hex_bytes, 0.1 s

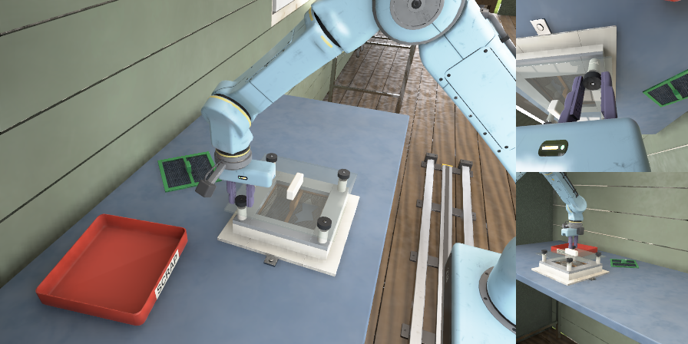R -46 489 596, 1 100 0, -96 1 28, 25. Base. Camera 585, 0 58 81, 100 0 0

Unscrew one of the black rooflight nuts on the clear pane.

8227FE8008057F853EFFF800800800
